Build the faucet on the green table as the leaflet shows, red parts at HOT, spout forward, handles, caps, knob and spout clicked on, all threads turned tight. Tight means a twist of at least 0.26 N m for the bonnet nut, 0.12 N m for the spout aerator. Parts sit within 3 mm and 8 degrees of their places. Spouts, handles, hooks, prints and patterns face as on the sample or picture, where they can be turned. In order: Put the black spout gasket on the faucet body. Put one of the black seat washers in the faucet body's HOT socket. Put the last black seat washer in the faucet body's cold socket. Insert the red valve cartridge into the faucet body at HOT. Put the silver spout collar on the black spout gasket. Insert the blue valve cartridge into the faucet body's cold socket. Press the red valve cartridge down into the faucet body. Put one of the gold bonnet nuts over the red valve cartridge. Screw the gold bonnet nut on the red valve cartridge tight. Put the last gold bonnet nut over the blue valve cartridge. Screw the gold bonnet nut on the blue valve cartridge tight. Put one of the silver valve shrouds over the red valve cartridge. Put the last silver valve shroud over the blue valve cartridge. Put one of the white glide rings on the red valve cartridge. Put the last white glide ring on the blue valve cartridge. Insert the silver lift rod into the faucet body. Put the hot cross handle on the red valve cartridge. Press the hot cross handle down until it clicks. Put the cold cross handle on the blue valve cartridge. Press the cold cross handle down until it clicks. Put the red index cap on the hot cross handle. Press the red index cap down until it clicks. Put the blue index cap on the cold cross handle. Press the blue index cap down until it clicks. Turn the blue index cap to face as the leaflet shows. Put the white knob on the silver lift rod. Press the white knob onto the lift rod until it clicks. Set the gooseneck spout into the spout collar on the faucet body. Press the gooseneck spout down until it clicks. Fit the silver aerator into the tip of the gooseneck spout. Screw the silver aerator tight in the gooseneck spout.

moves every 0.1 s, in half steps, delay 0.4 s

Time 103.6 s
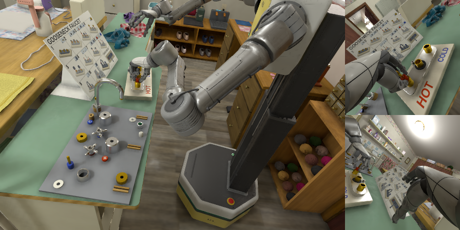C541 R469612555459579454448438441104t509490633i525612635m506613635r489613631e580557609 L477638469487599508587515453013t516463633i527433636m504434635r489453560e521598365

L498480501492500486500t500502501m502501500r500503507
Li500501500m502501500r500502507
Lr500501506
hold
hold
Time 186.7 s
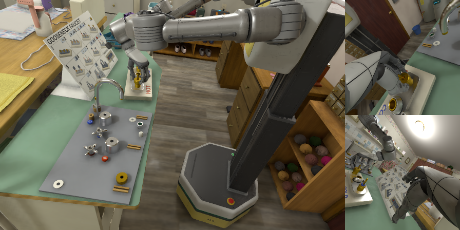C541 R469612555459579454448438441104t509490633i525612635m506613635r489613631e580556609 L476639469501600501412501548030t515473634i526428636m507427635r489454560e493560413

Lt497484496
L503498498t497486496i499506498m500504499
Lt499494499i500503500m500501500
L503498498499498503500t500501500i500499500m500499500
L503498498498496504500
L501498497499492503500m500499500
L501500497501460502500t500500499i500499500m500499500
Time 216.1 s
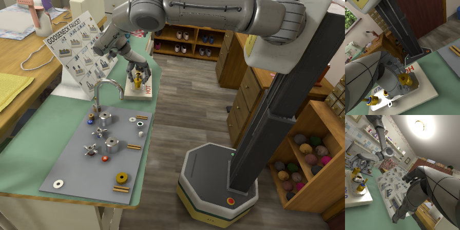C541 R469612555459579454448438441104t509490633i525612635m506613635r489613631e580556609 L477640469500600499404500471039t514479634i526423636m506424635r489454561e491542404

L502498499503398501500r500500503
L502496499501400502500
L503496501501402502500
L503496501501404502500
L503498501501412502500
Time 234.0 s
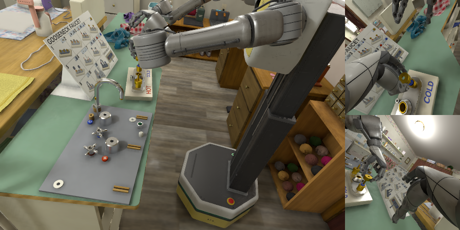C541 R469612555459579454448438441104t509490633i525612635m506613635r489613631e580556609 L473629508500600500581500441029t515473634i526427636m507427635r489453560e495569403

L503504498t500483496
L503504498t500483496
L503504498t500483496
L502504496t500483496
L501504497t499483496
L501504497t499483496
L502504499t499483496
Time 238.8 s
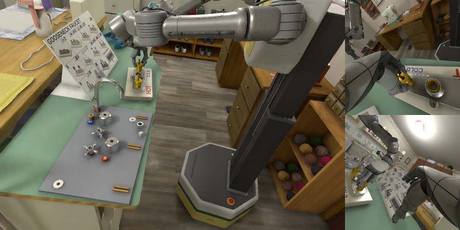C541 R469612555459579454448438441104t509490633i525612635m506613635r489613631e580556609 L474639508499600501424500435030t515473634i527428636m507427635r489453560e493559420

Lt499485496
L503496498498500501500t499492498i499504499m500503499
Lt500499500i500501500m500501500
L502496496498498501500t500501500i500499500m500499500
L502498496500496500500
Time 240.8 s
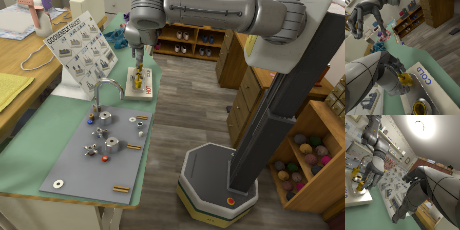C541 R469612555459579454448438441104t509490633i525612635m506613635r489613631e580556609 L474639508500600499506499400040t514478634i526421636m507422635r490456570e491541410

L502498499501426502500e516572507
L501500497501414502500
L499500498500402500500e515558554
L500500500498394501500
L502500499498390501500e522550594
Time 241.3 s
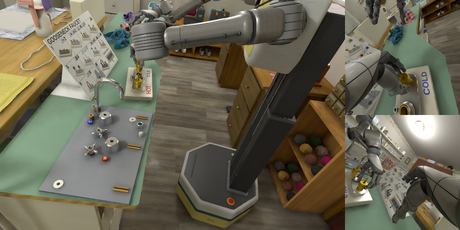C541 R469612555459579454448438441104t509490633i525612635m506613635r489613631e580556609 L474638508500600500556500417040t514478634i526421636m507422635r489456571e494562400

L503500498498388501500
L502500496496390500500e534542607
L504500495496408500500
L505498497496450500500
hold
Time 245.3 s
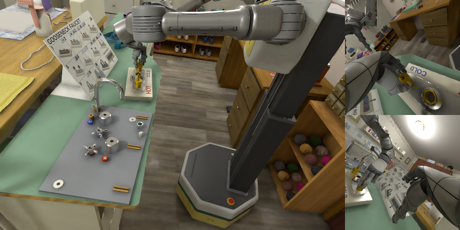C541 R469612555459579454448438441104t509490633i525612635m506613635r489613631e580556609 L474639508500600501448500415029t515473634i526427636m507427635r489453560e492555414

L505496497497542499500t501485496
L505496497498516501500t501485496
L504496495t501485496i499506498
Lt501484496
L504496495500500500500t501484496
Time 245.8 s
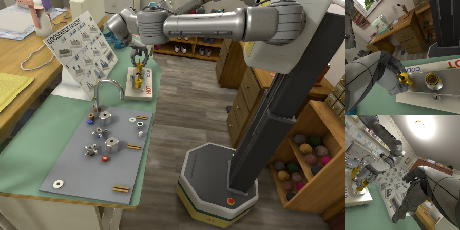C541 R469612555459579454448438441104t509490633i525612635m506613635r489613631e580556609 L474639508501600501414501449029t515473634i526428635m507427635r489453560e495560427

Lt501485497
Lt501484497
Lt501484497
Lt501486497i499505499m500503499
Lt500494499i499502500m500502500
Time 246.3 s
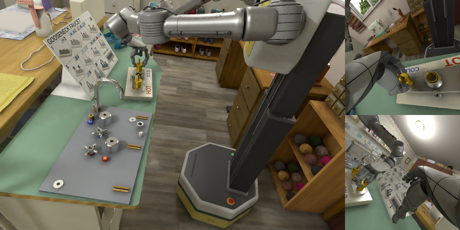C541 R469612555459579454448438441104t509490633i525612635m506613635r489613631e580556609 L474639508501600501412501452029t515474634i526428635m507428635r489453560e495561430

L502498496498498501500t500500499i500499500m500500499
L502498496498496501500t500501500m500499500
L502498496498494501500
L501498497499468503500t500501500i500499500m500499500
L501498497499430503500i500498500m500498500e485486426
L501496495500418500500t500503500i500496500m500496500
L503496494502426499500
L503498498503440501500t500501500i500497500r500502505e492468458
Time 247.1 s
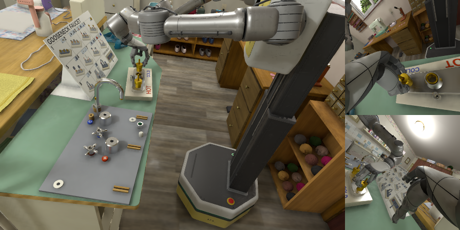C541 R469612555459579454448438441104t509490633i525612635m506613635r489613631e580557609 L474639508500600500415500448033t514476635i526427635m507426635r489453560e495561429

L502498499503452501500t500499500i500498500m500499500r501503507
L502498499503460501500m500499500r501503507
L501498497501462502500i500499500r500501505
L500498496501460502500r500500504
L501498497501460502500
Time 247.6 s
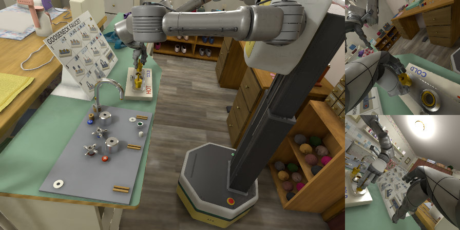C541 R469612555459579454448438441104t509490633i525612635m506613635r489613631e580557609 L474639508500600499463499407040t514479634i526423635m507422635r489455563e492553412

L505496497500462500500
L508498498502462499500
L505500497502458499500
L502500496503452501500
L501500497501446502500
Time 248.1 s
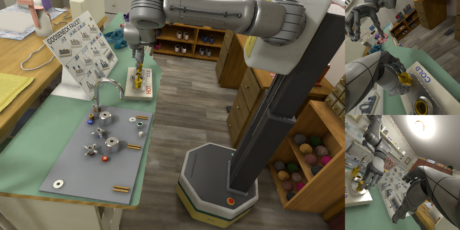C541 R469612555459579454448438441104t509490633i525612635m506613635r489613631e580557609 L473639508499600499498499400040t514478634i526421635m507421635r489456571e491541411

L501498497501440502500
L502498499501428502500e515568505
L500500500500416500500
L501498502500406500500
L502500499498400501500e516554567
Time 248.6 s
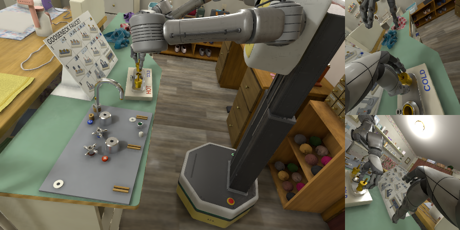C541 R469612555459579454448438441104t509490633i525612635m506613635r489613631e580557609 L474639507500600500541500409040t514478634i526421635m507421635r489456571e492557401

L502500499498398501500
L502498499498396501500
L503498498497396502500e529540599
L503500498497398502500
L503500498496428500500
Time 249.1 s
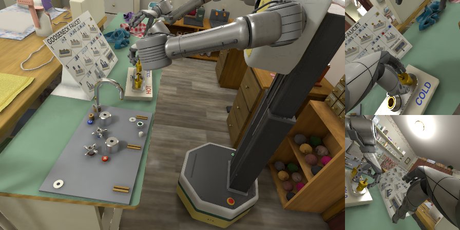C541 R469612555459579454448438441104t509490633i525612635m506613635r489613631e580557609 L474639508501600501595499469040t514478634i526421635m507421635r489456571e496573408

L505500497497468499500
hold
hold
Lt500498500
L502498499498504501500t501495500i500504500m500504500
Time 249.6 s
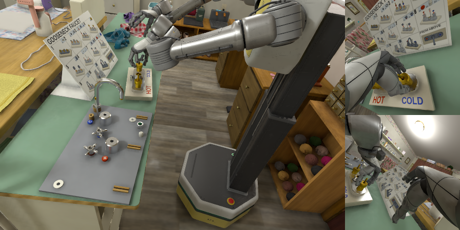C541 R469612555459579454448438441104t509490633i525612635m506613635r489613631e580557609 L474639508500600501588500548040t514478634i526421635m507421635r489456571e504584430

L502498499500510500500t501494500i500505500m500505500
L502498496500518500500t501494500i500505500m500505500
L502498496500534500500t500499500i500505500m500499500e484482472
L502498496500550500500t500497499i499501500m500501500
L501498497500568500500t501491498i499504499m500504499r500500499
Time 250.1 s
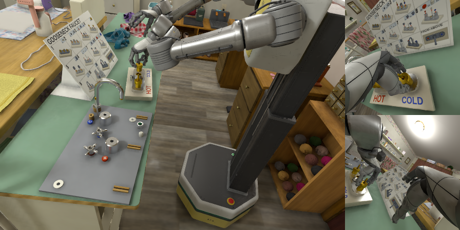C541 R469612555459579454448438441104t509490633i525612635m506613635r489613631e580557609 L474639508500600500589500545033t515474635i526425635m507424635r489456571e504584430

L502498499502582499500t501485496i499506498m500507498r500500497e475466429
L502498496502590499500t501484496i499507498m500507498
L502498496502594499500t501485496r500500497e481458423
L501496497502598499500t501486497i499507499r500500497
L501496497502600499500t501486497r500500497
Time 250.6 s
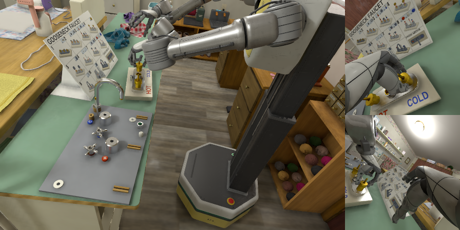C541 R469612555459579454448438441104t509490633i525612635m506613635r489613631e580557609 L474639508499600499600501503031t515473634i526426635m507425635r489456570e500580421

L502496499502590499500t501486497r500500497e485440462
L502498499502574499500t501486496i499507498r500499497
L502498499501562497500t501485496r500499497
L503496498501552497500t501485496
L503496498502544499500t501485497r500499498
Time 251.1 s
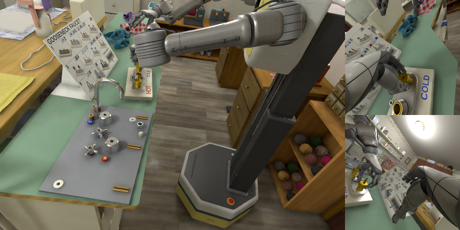C541 R469612555459579454448438441104t509490633i525612635m506613635r489613631e580557609 L474639508499600499566500425029t515472634i526426636m507426635r489456565e495568403

L503498498502542499500t501485497
L504498500502540499500t501485497r500499499e492410562
Re494500497 L502498499500536500500t501485496e496416569
L501496497498536501500t501485496e499472538
L502496499498538501500t500485496
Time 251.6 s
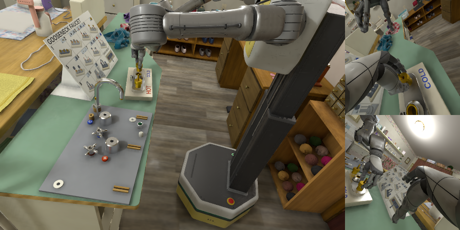C541 R469612555459579454448438441104t509490633i525612635m506613635r489613631e580557609 L474639508500600500519500402029t515472634i525427635m507426635r489455561e492552403

L503496498499540498500t500485496
L503496498499540498500t500485496
L503496498500542500500t500485496
L506496499500542500500t500485496
L506496499499540498500t500485496e505538529
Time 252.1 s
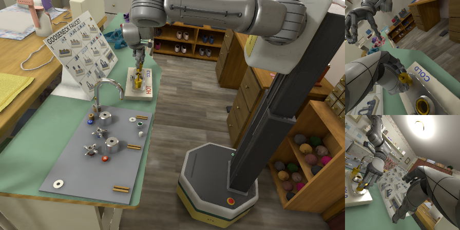C541 R469612555459579454448438441104t509490633i525612635m506613635r489613631e580556609 L474639508499600500484500401029t515472634i526427635m507427635r489454561e491541412

L503496498499540498500t500485496
L503496498500546500500t500484496i500505499
L503496498500550500500t500484496
L503496498497558499500t500485496e517522573
L505496497497562499500t500485496
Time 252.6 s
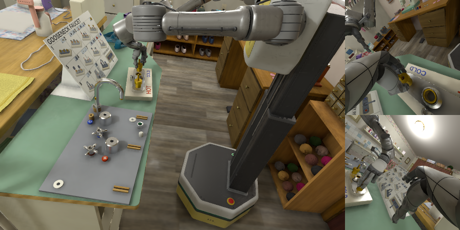C541 R469612555459579454448438441104t509490633i525612635m506613635r489613631e580556609 L474639508500600500446500416030t515473634i525427635m507427635r489454561e492555415

L506496499497544499500t500485497
Lt500485497
L505496497500504500500t500484496
L504496495500502500500t500484496
Lt500484496
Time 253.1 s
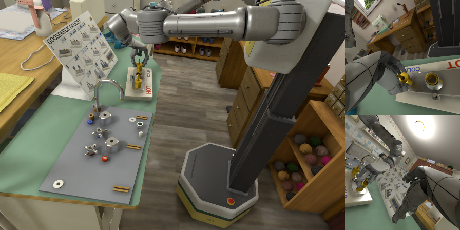C541 R469612555459579454448438441104t509490633i525612635m506613635r489613631e580556609 L474639508500600501414501448029t515473634i526427635m507427635r489454561e494559427

Lt500487497i499504499m500505498
Lt500494499i500502500m500502499
Lt500501500i500499500m500499500
L505496497498498501500
L505498497498492501500i500499500m500499500
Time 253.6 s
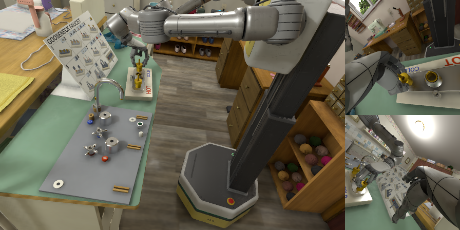C541 R469612555459579454448438441104t509490633i525612635m506613635r489613631e580556609 L474639508500600501412500452029t515473634i526427635m507427635r489454561e495560430

L502498496500462500500t500500499i500499500m500499500e491494464
L502498496500428500500t500501500i500497500m500497500
L503498494500418500500t500503500i500496500m500496500e485474423
L503496494502426499500
L502496496502440499500r500501503
L503498498502454499500t500500499r500501506e495466480
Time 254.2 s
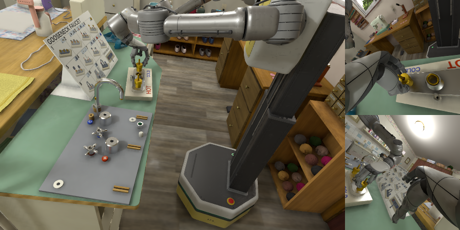C541 R469612555459579454448438441104t509490633i525612635m506613635r489613631e580556609 L474639508499600500419500441034t514476634i526426635m507425635r489454561e494559426

L502500499503460501500t500499500i499499500r500501506
L501500497501462502500r500501506
Re494500497 L502498496501464502500r500501505e499438522
L502496496501466502500e502436531
L505496497500466500500e500486500
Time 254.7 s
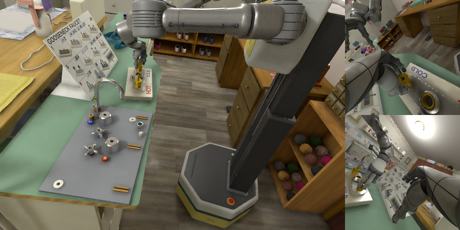C541 R469612555459579454448438441104t509490633i525612635m506613635r489613631e580556609 L474639508500600499468500405041t514479634i526422635m507421635r489455564e491549411

L508498498501464497500
L504502495502460499500
L501502495501456502500
L501498497501450502500
L503498501501442502500
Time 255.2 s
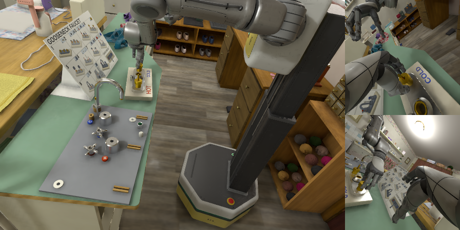C541 R469612555459579454448438441104t509490633i525612635m506613635r489613631e580556609 L474639508500600499501499400040t514478634i525421635m507421635r489456571e491536414

L500498500501432502500
L499498498501420502500e514564513
L501498497501410502500
L502500499500402500500
L502500499500396500500e517552578
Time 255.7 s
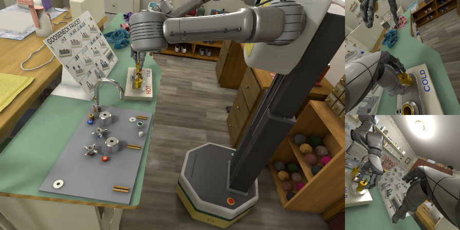C541 R469612555459579454448438441104t509490633i525612635m506613635r489613631e580556609 L474639508500600499543499410040t514478634i525421635m507421635r489456571e493558401

L502500499498396501500e516534592
L502500499497396502500e520526599
L503498498496396500500
L505498497497416499500
L505500497497456499500e516512548
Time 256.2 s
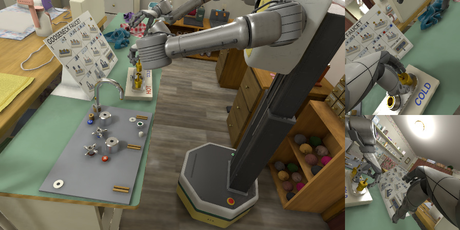C541 R469612555459579454448438441104t509490633i525612635m506613635r489613631e580556609 L474639508501600501596500473040t514478634i525421635m507421635r489456571e497574411

hold
hold
hold
L502498499498502501500t501496500i500503500m500503500
L502498499500504500500t501494500i500505500m500505500
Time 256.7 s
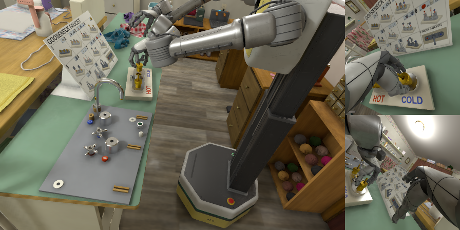C541 R469612555459579454448438441104t509490633i525612635m506613635r489613631e580556609 L474639508500600501588499548040t514478634i525421635m507421635r489456571e503581431

L503498498500510500500m500505500
L502498496500518500500t501495500i500505500m500505500
L502498496500534500500t500497499i500501499m500502499
L501498497500550500500t501492498i499504499m500504498r500500498
L502498499502568499500t501486496i499506498m500506497r500500497e479470443
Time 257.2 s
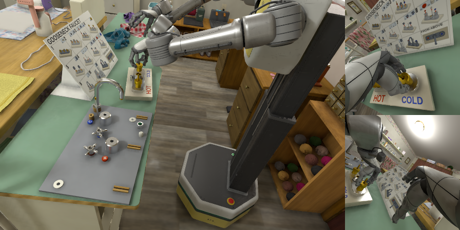C541 R469612555459579454448438441104t509490633i525612635m506613635r489613631e580556609 L474639508500600500588500547034t514474634i525424635m507424635r489456571e502581431

L502498499502580499500t501486497i499507499r500500497
L502496496502588499500t501486496m500507498r500500497e478462427
L503496498502592499500t501488497i500506499m500505499r500500497
L502498499502596499500t501487497m500506499r500500497e485456435
L502498499502598499500t501487497i499507498m500507498r500499497
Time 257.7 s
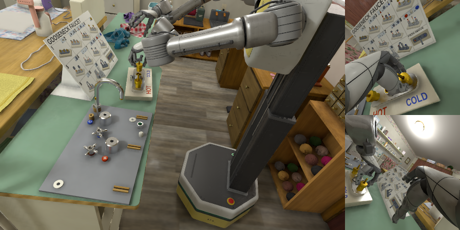C541 R469612555459579454448438441104t509490633i525612635m506613635r489613631e580556609 L474639508500600499599500511030t515472634i525425635m507426635r489456569e499577422

L503496498503588498500t501486497r500499497
L503496498503572498500t501486497r500499497e488444484
L504496500502558499500t501486497
L504498500501550497500t501486497r500499498
L504496500501544497500t501486496
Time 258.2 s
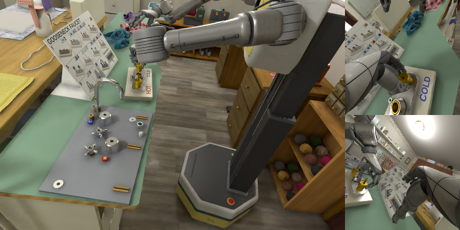C541 R469612555459579454448438441104t509490633i525612635m506613635r489613631e580556609 L474639508499600499572500431030t515472634i526426635m507426635r489456564e494565404

L504496500502540499500t500486496m500506498
L507498500499540498500t500486496
L508500502499538498500t500486496e506376610
L506498503500532500500t500485496e525366654
L503496498501526502500t500485497i500504500e538392654
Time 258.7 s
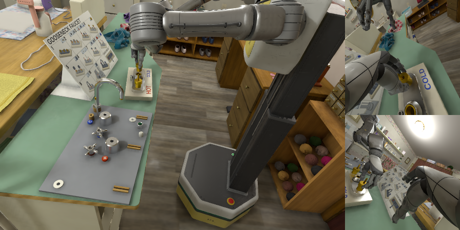C541 R469612555459579454448438441104t509490633i525612635m506613635r489613631e580556609 L474639508500600500522500402030t515472634i525426635m507426635r489454560e491547406

L504494495498526501500t501484497i500502500m500503500e535440616
L503494498498530501500t500484496i500504499m500505498e522484573
L503496498499536498500t501484496m500505498e509514539
L503496498499540498500t500484496e500530516
L506496499497540499500t500484496e497536511
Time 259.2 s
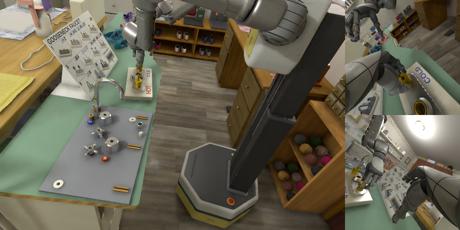C541 R469612555459579454448438441104t509490633i525612635m506613635r489613631e580556609 L474639508500600501493501400030t515473634i525427635m507427635r489454560e494523429

L506498499497540499500t500484496e499538514
L506498499500540500500t500486497m500505499e499540514
L505496497500538500500t500485496
L503496498499538498500t500485496e503544517
L504498500499540498500t500484496m500506498e502554511
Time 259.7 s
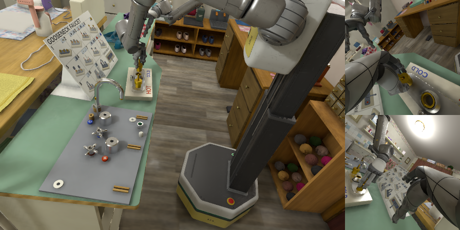C541 R468612555459579454448438441104t509490633i525612635m506613635r489613631e580556609 L474639508500600500461500408030t515473634i526427635m507427635r489454560e496524437

Re493502495 L506498499500540500500t500485496m500505498e502558511
L506496499500542500500t500485496e503560517
L506496499500544500500t500485496e507564524
L505498497499530498500t500484496
Lt500485496
